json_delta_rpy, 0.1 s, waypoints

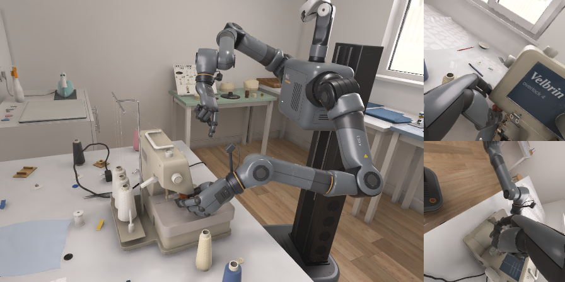R 516 144 1000, 41 -12 -91, -42 86 -30, 0, tips 35 77 95, 30 110 121, 6 40 65, -13 38 60. L 572 406 862, 68 -55 -49, -51 -83 23, 7, tips 15 -29 123, 25 -59 124, 6 -45 63, -14 -43 56. Base. Camera 605 1051 1312, -14 -91 -38, -99 12 6

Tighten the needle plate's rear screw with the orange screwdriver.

{"right": {"position": {"x": -0.3, "y": 0.6, "z": 0.1}, "rotation": {"roll": 0.2, "pitch": 0.0, "yaw": 0.5}, "grip": 0.01, "thumb": {"thumb_x": -0.1, "thumb_y": -0.1, "thumb_z": -0.4}, "index": {"index_x": -0.2, "index_y": -0.6, "index_z": -0.3}, "middle": {"middle_x": 0.0, "middle_y": -0.1, "middle_z": 0.9}, "ring": {"ring_x": 0.2, "ring_y": 0.0, "ring_z": -0.1}}, "left": {"position": {"x": 0.0, "y": 0.5, "z": -1.4}, "rotation": {"roll": -0.2, "pitch": 0.5, "yaw": 3.5}, "grip": 0.00, "thumb": {"thumb_x": 4.4, "thumb_y": -23.8, "thumb_z": -7.9}, "index": {"index_x": -2.0, "index_y": 22.1, "index_z": -10.1}, "middle": {"middle_x": 0.0, "middle_y": 0.0, "middle_z": -0.1}, "ring": {"ring_x": 0.1, "ring_y": 0.1, "ring_z": 0.3}}}
